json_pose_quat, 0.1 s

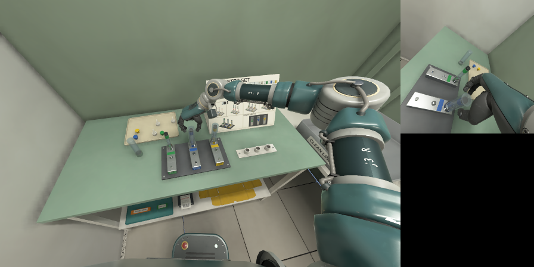R 538 49 1020, -1 0 -100, 4 100 0, 41, tips 16 18 125, 24 75 126, 6 73 126, -10 40 59, -22 41 54. Base. Camera 131 -1 1477, 64 1 -77, 2 -100 0
{"arm": {"position": [0.538, 0.049, 1.020], "rotation": [0.005, -0.021, -1.000, 0.001], "gripper": 0.041, "thumb": [0.016, 0.018, 0.125], "index": [0.024, 0.075, 0.126], "middle": [0.006, 0.073, 0.126], "ring": [-0.010, 0.040, 0.059], "little": [-0.022, 0.041, 0.054]}, "base": [0.000, 0.000, 0.000]}

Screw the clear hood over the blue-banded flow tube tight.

{"arm": {"position": [0.539, 0.049, 1.020], "rotation": [0.005, 0.166, -0.986, 0.001], "thumb": [0.016, 0.019, 0.125], "index": [0.023, 0.075, 0.125], "middle": [0.006, 0.074, 0.125], "ring": [-0.010, 0.040, 0.062], "little": [-0.021, 0.039, 0.058]}}
